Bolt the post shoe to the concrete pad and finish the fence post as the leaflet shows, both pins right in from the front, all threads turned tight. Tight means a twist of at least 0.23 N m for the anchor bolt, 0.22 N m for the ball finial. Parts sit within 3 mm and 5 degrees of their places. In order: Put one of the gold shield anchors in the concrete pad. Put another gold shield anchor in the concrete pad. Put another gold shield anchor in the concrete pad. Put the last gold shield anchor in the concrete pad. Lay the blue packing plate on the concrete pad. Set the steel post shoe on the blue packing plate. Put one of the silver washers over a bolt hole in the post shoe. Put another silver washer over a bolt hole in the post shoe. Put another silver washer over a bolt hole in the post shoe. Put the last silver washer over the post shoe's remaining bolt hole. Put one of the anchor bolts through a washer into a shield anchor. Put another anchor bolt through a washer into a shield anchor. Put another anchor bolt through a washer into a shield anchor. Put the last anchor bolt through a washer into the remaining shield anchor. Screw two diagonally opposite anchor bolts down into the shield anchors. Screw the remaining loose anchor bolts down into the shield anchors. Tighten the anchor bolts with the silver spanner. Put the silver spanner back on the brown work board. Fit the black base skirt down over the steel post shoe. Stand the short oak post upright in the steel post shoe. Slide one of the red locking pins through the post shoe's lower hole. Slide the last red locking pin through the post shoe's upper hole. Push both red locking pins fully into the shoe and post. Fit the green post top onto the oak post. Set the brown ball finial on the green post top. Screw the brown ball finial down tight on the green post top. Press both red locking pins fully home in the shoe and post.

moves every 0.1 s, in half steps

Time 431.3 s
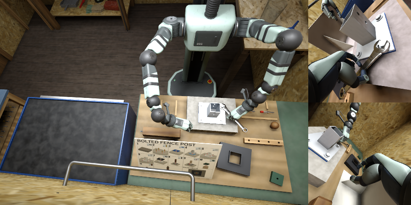C566 R521735312533594489590466474015t513520605i513559606m506537562r492534556e475685392 L593763333499600495585503552007t516476591i517451593m506462553r491464547e628659385

hold
hold
L500496506500490500500
L508496509500480500500i501511494
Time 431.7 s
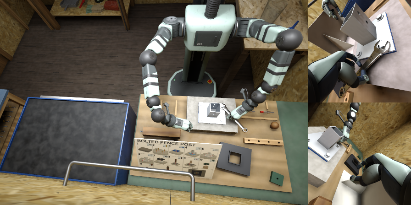C566 R521735311533594489590466474015t513520605i513559606m506537562r492534556e475685392 L593763333499600496583503556007t516476591i517450593m506462553r491464547e628659385

L506498508500484500500
L502498507
Li498512492
hold
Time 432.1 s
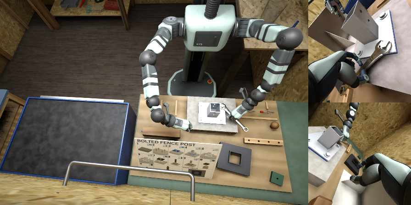C566 R521735311533594489590466474015t513520605i513559606m506537562r492534556e475685392 L594763333499600496580503560006t516475591i519450593m506462553r491464547e629658386

hold
hold
L502498501
L503498500
L506498500
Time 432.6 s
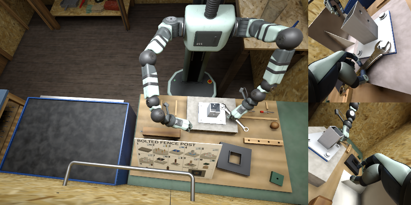C566 R521735312533594489590466474015t513520605i513559606m506537562r492534556e475685392 L594763334499600496580503560006t516475591i518450593m506462553r491464547e629658386

L508498497
L508498497500502500500
L510498495
L510498495
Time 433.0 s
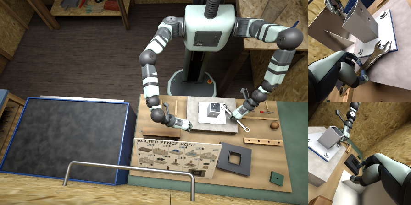C566 R521735312533594489590466474015t513520605i513559606m506537562r492534556e475685392 L595763332499600496580503559006t516475591i518450593m506462553r491464547e629658385

L510498495
L511498494
L511498494t502486492
hold
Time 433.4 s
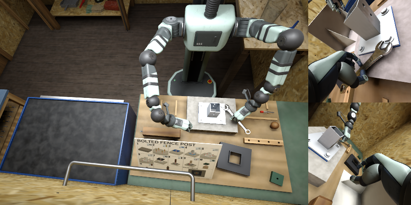C566 R521735312533594489590466474015t513520605i513559606m506537562r492534556e475685392 L598763331499600496580503559006t515475591i518450593m506462553r491464547e630659385

hold
hold
hold
hold
Lt504487493i500513491
